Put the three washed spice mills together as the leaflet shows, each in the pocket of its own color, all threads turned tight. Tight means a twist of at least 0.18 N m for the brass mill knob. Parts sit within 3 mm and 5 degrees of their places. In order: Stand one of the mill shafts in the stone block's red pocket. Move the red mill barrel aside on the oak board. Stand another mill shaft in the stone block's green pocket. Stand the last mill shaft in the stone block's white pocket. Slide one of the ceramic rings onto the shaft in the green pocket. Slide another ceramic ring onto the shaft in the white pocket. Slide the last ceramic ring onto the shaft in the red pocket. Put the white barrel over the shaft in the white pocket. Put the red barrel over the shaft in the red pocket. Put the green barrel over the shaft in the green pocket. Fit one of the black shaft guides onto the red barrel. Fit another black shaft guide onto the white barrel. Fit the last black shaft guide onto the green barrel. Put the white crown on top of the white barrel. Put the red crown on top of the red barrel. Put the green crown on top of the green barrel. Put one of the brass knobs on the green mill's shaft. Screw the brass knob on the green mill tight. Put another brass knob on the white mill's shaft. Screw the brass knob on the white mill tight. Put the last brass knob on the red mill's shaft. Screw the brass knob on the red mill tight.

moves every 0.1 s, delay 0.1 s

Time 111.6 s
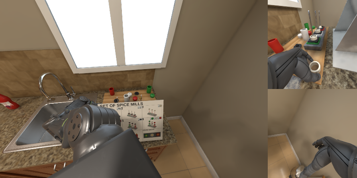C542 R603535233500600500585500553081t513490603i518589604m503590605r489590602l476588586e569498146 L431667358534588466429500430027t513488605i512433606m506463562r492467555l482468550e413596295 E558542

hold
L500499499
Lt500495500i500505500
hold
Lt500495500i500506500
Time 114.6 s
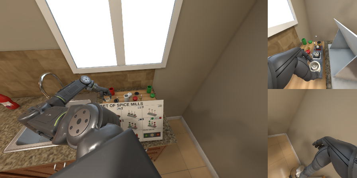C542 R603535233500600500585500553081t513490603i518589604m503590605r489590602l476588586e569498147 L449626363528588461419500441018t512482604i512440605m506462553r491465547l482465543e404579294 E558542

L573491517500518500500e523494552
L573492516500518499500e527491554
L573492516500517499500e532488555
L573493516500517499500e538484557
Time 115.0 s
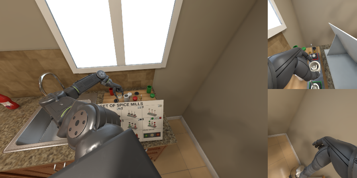C542 R603535233500600500585500553081t513490603i518589604m503590605r489590602l476588586e569498146 L472623368520587455409500459018t512482604i512440605m506462553r491465547l482465543e411578310 E558542

L573493516501517499500e544477558
L573493516501518499500e551467558
L571492515501517499500e561441561
L560494515501515500500e574424556
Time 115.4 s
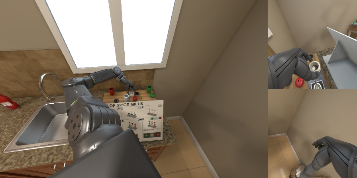C542 R603535233500600500585500553081t513490603i518589604m503590605r489590602l476588586e569498146 L495621373512587452403500478018t512482604i512440605m506462553r491465547l482465543e424571329 E558542

L549498514502511501500e574431545
L534507511502507500500e559462528
L521513505e540489515
L510513501e519503507
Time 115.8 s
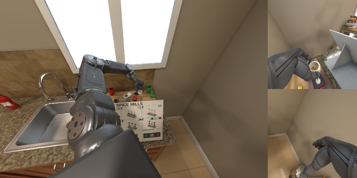C542 R603535233500600500585500553081t513490603i518589604m503590605r489590602l476588586e568498146 L510621377504587451400500491018t512482604i512440605m506462553r491465547l482465543e445550344 E558542

L503507499
L500502499501500500500
hold
hold
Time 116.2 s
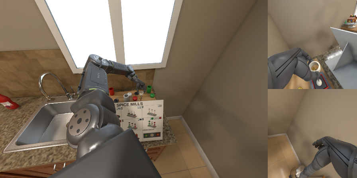C542 R603535233500600500585500553081t513490603i518589604m503590605r489590602l476588586e568498146 L512624378505587452400501491018t512482604i512440605m506462553r491465547l482465543e450551346 E558542

hold
hold
L500492498
L499484499
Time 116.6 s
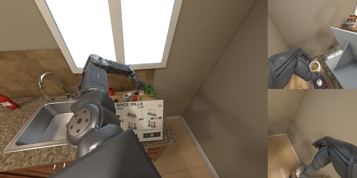C542 R603535233500600500585500553081t513490603i518589604m503590605r489590602l476588586e568498146 L512624378504588452400500491018t512482604i512440605m506462553r491465547l482465543e450551346 E558542

L499472499
L499463498
L500463498
L500470498
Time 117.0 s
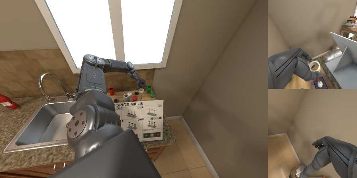C542 R603535233500600500585500553081t513490603i518589604m503590605r489590602l476588586e568498146 L512615378505588452400500491018t512482604i512440605m506462553r491465547l482465543e446550345 E558542

L500481498
Lt502484497r500499499l500499499
hold
hold
